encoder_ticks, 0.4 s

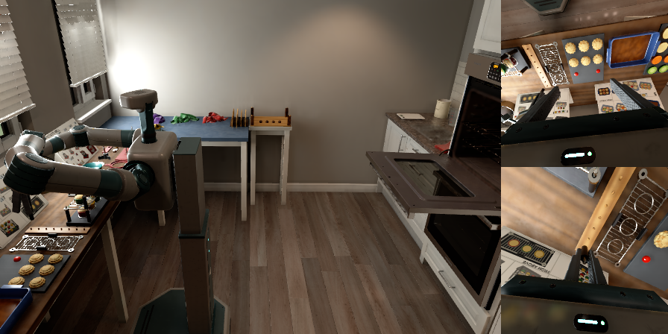R joints 91 14 -96 75 93 -84 43, 691 -29 120, 0 1 -100, -30 95 0, 17. L joints 146 55 -120 133 -74 77 -110, 479 273 356, 33 -1 -94, 1 100 -1, 126. Torso joints 748. Base. Camera -367 1487 1057, -1 -91 -42, -100 1 1
3089,2205,955,2901,3102,1089,2541,17,3711,2672,678,3556,1205,2922,798,126,748,0,0,2048

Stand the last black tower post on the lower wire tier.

3148,2311,971,3162,3138,1060,2694,0,3711,2672,678,3556,1205,2923,797,126,747,0,0,2048
